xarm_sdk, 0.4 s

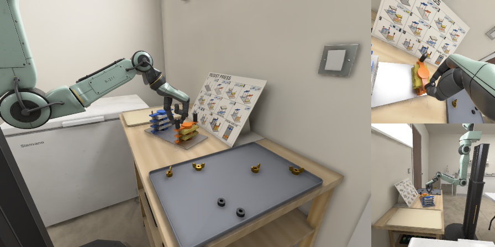R 503 43 114, 0 0 -100, 97 -26 0, 6, tips 20 38 149, 22 71 150, 8 54 78, -13 51 70. Base. Camera 247 -593 373, 39 84 -37, 90 -42 -2
arm.set_servo_cartesian([503.5, 42.5, 114.0, -179.9, 0.0, 75.1])
arm.set_gripper_position(42)
arm.move_thumb(20.0, 37.7, 148.8)
arm.move_index(21.7, 71.0, 150.0)
arm.move_middle(8.3, 53.8, 77.8)
arm.move_ring(-13.4, 50.7, 69.5)
base.move(0.0, 0.0, 0.0)

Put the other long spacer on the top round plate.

arm.set_servo_cartesian([503.6, 42.4, 107.7, -180.1, 0.0, 75.2])
arm.set_gripper_position(0)
arm.move_thumb(21.4, 44.5, 147.4)
arm.move_index(22.6, 64.6, 148.1)
arm.move_middle(8.2, 53.8, 77.7)
arm.move_ring(-13.4, 50.8, 69.5)
base.move(0.1, 0.0, 0.0)
